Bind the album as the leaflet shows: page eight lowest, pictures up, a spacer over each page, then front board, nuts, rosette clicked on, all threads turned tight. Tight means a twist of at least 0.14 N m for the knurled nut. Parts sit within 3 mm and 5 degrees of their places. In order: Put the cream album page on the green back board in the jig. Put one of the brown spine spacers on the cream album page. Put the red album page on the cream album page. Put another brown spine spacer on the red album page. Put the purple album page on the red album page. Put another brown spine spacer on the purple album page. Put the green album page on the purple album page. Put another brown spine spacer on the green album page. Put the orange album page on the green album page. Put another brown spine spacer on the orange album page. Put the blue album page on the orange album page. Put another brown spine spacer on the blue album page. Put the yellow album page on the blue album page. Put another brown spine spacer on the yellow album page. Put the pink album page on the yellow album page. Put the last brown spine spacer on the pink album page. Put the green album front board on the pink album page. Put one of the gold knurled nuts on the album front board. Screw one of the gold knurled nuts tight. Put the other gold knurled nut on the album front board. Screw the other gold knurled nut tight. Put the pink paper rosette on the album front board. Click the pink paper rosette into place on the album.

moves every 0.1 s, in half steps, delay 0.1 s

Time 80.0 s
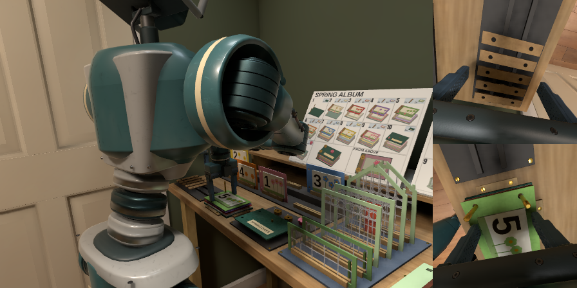C511 R499596484500600500586500552086e544534424 L468589534500600500414500449110e401509514

R500496500
R500482500
R501462499500500500508 L500500497
R508442494501500499500 L505502488e507492504
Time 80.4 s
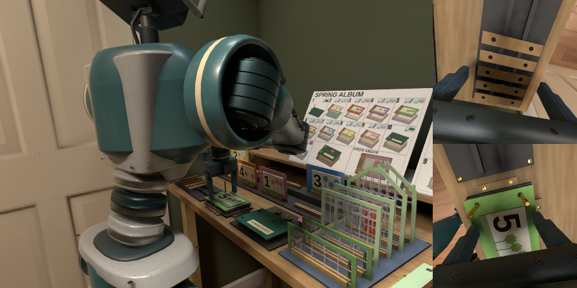C511 R499593483500600500586500552086e545534425 L469589534500600500414500449110e401509514

R516430485503496497500 L512504478e512494505
R538442464505492494500 L521504465
R557458443508488491500e570488458 L523506456
R566466433507486490500 L522506461
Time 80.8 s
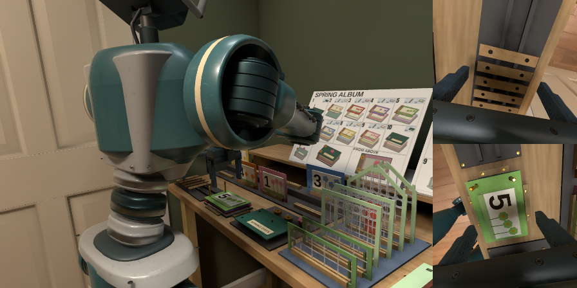C511 R505580478504600504583495555094e552528423 L472590528500600500414500449110e403509514

R567468431508486488500 L515506471
R569468433508486488500 L508504485
R570470431508486488500
R566470433508486488500
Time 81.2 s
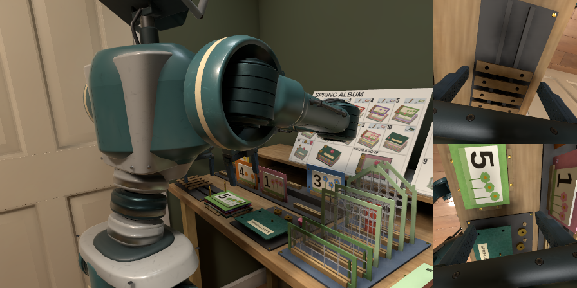C511 R519572463512599511576484563094e568524410 L474591523500600500414500449110e405510515

R561472439507486490500
R549476452505490491500
R534484466503494494500
R518492484501496496500 L500500500
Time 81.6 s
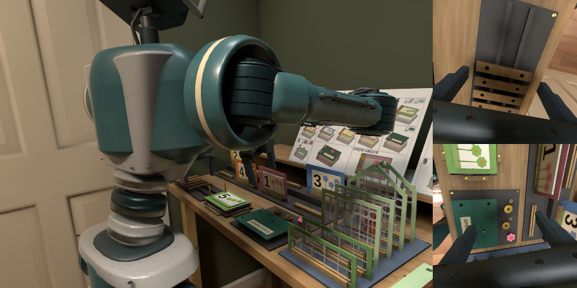C511 R531567451517597518569475568094e580519395 L474591523500600500414500449110e405510515

R505498494
hold
hold
L500514500
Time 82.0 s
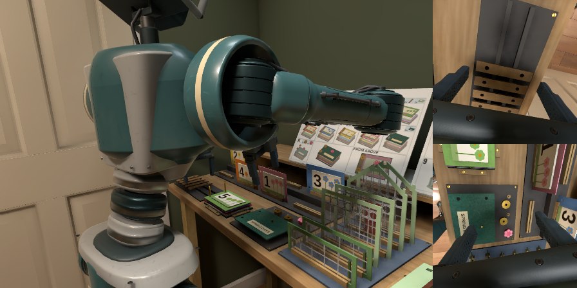C511 R532566449518596519567474569094e581518392 L474591523500600500414500449110e405510515

L500528500
L500534500
R501500501 L501532501
L500524500
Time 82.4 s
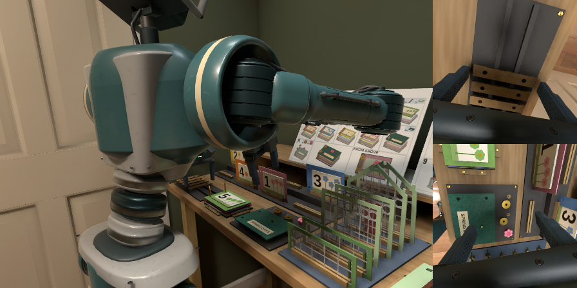C511 R533566449518597519567474569094e581518393 L474597523500600500414500449110e406511515

L500514500
L500506500
L500502500500500500480
L500502500
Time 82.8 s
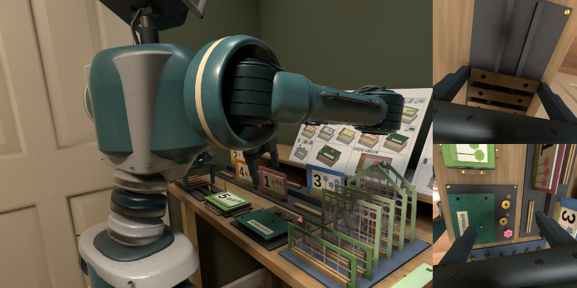C511 R533566449518597519567474569094e581518392 L474599523500600500414500449109e407513516

hold
L500502500
L500500500
L500482500
L501460496
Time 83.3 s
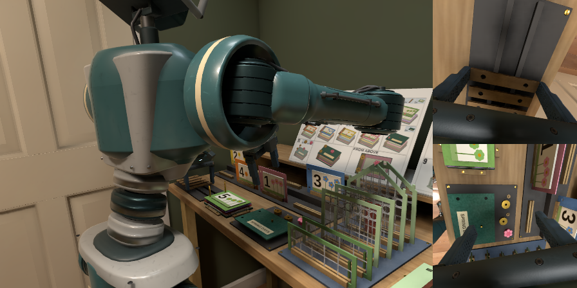C511 R533566449518597519567474569094e581518392 L474599523500600500414500449104e407513516

L509446484
L520444466
L533458446
L543474426
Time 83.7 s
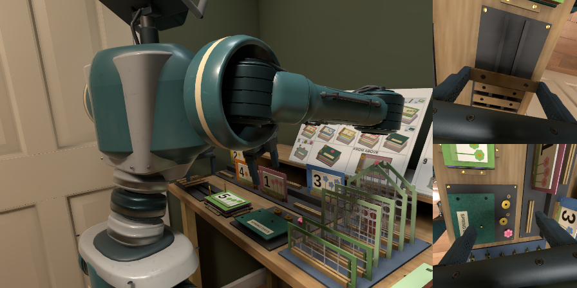C511 R533566449518597519567474569094e581518392 L478588518500600500414500449104e406510516

L548482417e552500514
L548484420500500500500e557500514
L538488434e550502510
L526492453
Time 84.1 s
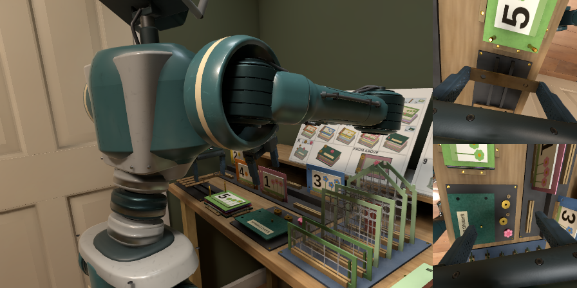C511 R533566449518597519568474569094e581518392 L488584501500600500414500449104e416510518

L513496477
hold
L500500500
L500500500
L501500499
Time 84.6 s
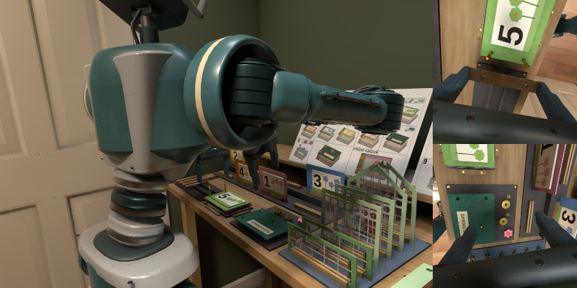C511 R533566449518597519567474569094e581518392 L490583496500600500414500449104e421510519

L509504487
L514508475
L514508475
L510506482
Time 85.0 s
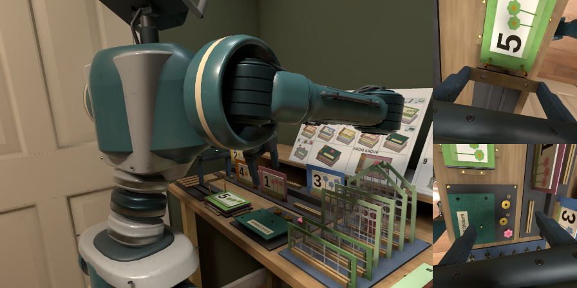C511 R533566449518597519567474569094e581518392 L492584493500600500414500449104e424511519

L504508493
L501512499
L500514500
L500514500
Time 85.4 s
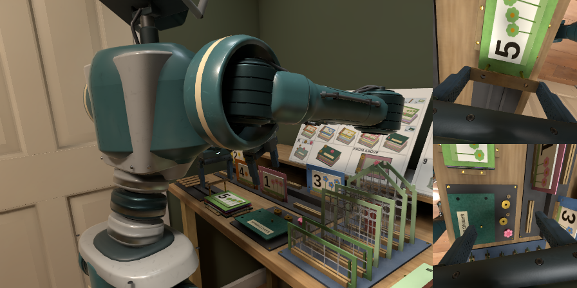C511 R533566449518597519567474569094e581518392 L493586491500600500414500449104e426513519

L500510500
hold
hold
hold
L500514500
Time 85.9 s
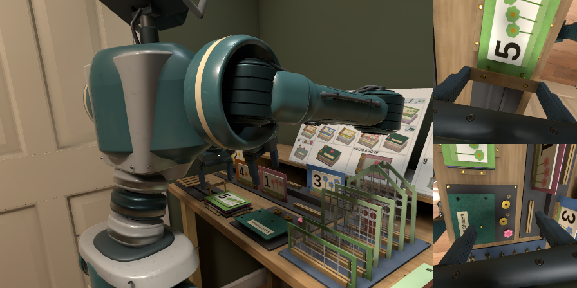C511 R533566449518597519567474569094e581518392 L493588491500600500414500449104e427514519

L500530500
R500500500499500501500 L501534501
L500530500
L500524500501500499500
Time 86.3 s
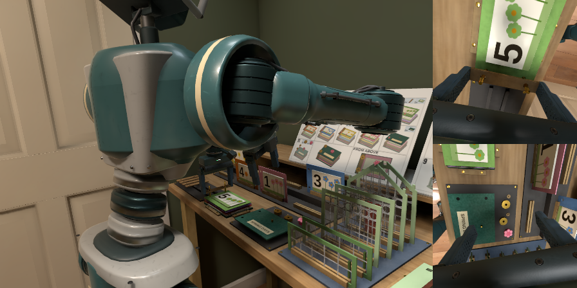C511 R533566449518597518568474569094e581518392 L493593491500600500414500449104e427516519

L500518500
L500510500
L500504500500500500510
hold
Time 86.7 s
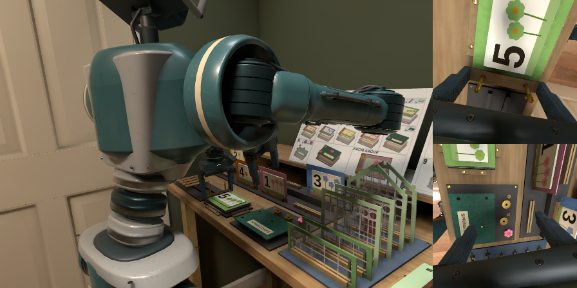C511 R533566449518597518568475569094e581518392 L493597491500600500414500449104e428518519

hold
hold
L500494500
L500478500
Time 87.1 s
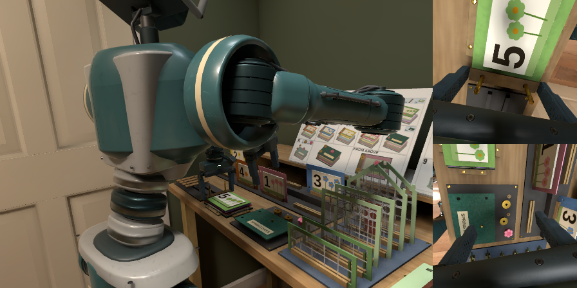C511 R533566449518597518568475569094e581518392 L493597491500600500414500449110e428518519

L501456501500500500460
L503430503500500500460e496464504
L506412505500500500460
L513406512500500500460
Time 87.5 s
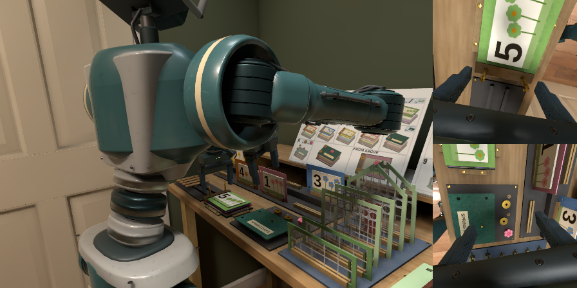C511 R533566449518597518568475569094e581518392 L493588492500600500414500449097e427513519

L524414521500500500460
L544440535501500499460
L557470544503500497460
L556488542503500494500
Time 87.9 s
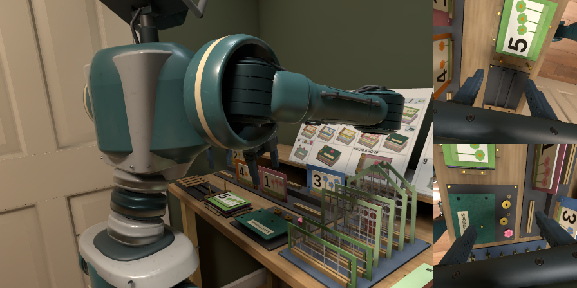C511 R533566449518597518568475569094e581518392 L499570496501600501414501449061e429506520

L543496533
L522500517
hold
L500500500
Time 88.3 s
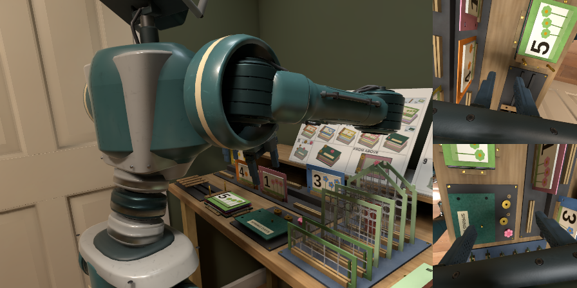C511 R533566449518597518568475569094e581518392 L508569504504600502414504449030e434506520

L500500500
L503500503501500499496
L515502513
L531502528
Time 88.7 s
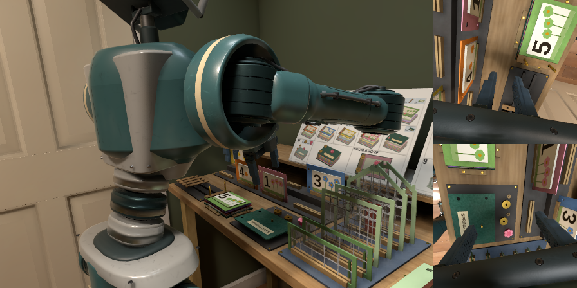C511 R533566449518597518568475569094e581518392 L509569504504600502414505449026e434506520

L553504545e549496496
L565508556
R500500500 L556518551500500500500
L540528536
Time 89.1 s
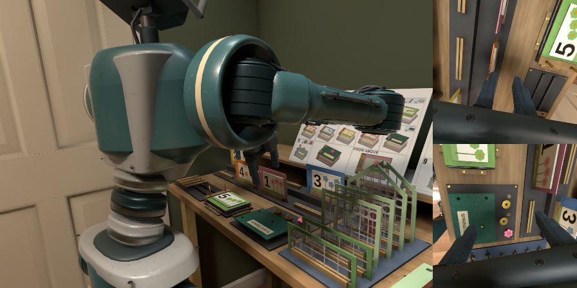C511 R533566449518597518568475569094e581518392 L521570514504600502414505449026e443506519

L521544519
L506556505
L501554501
L500546500500500500474
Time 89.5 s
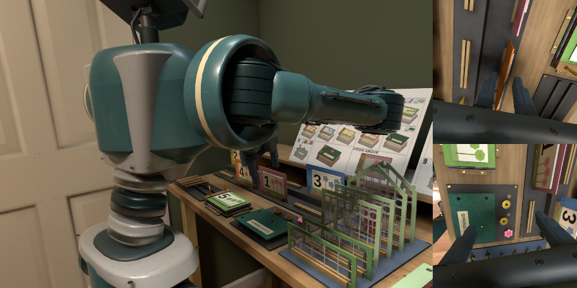C511 R533566449518597518568475569094e581518392 L524580518504600502414504449026e449510518

L500528500
L500510500
hold
hold
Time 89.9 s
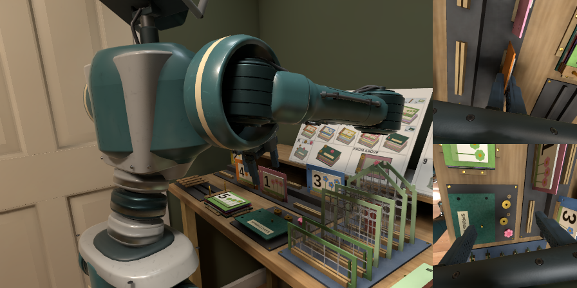C511 R533566449518597518568475569094e581518392 L524585518504600502414504449005e450513517

hold
L500498500
L500480500
L500456500
L500420500
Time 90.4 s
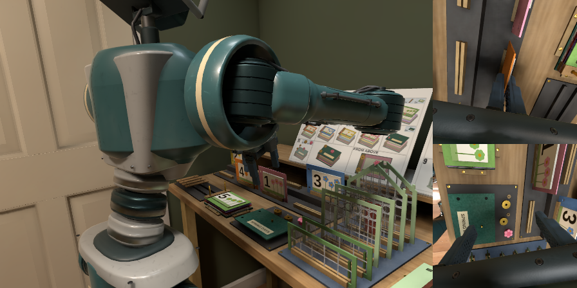C511 R533566450518597518568475569094e581518392 L524583518503600502414504449005e450513517

L499408499
L500400500
L501398499
L501414490497496503500
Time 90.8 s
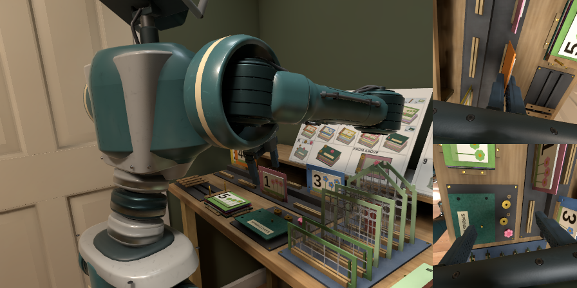C511 R533566449518597518568475569094e581518392 L525562518504600502414505449005e448505518

R499500501501500499500 L502436480493490507500
R496496510506498497500 L505466467486482512500
R491490522512494492500 L508488456482476516500
R485482535519490488500 L509498451481474518500e540496488
